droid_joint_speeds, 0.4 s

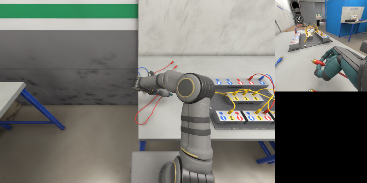R joints 10 47 39 98 104 -94 27, 503 -23 67, 57 -48 -67, -66 -75 -1, 4, tips 15 26 90, 16 47 92, 5 38 54. Torso joints 524. Base. Head 0 50. Camera 17 159 652, 64 0 -77, 0 -100 0

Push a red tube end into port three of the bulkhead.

[0.01, -0.01, 0.00, 0.01, 0.00, 0.01, 0.00, 1.00, 0.000, 0.000, 0.000, 0.000, 0.000, 0.000, 0.000, 0.000, 0.000, 0.000, 0.003, -0.102, 0.000, 0.00, 0.00]
